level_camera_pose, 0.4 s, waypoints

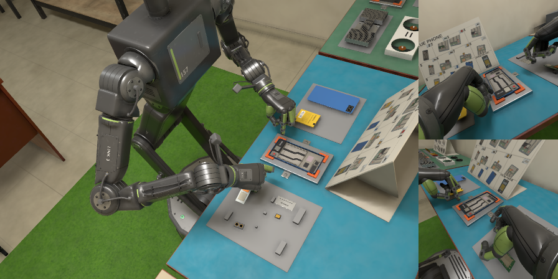R -38 959 630, 5 84 53, 100 0 -9, 33, tips 15 14 109, 16 80 110, 6 43 74, -10 40 66, -21 39 60. L 67 959 773, 5 88 -48, -71 37 60, 0, tips 21 -44 80, 17 -48 125, 6 -44 74, -10 -40 66, -22 -39 59. Base. Camera 1010, -14 77 62, 98 18 0
R491740408505584553600500491033t500500500i500500500m500500500r500500500l500500500 L517740443505588452429537560000t500500500i500500500m500500500r500500500l500500500 B500500500

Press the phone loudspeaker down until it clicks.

R481744396531580550585500448033i500500499r500500499l500501499 Li500499500l500500501
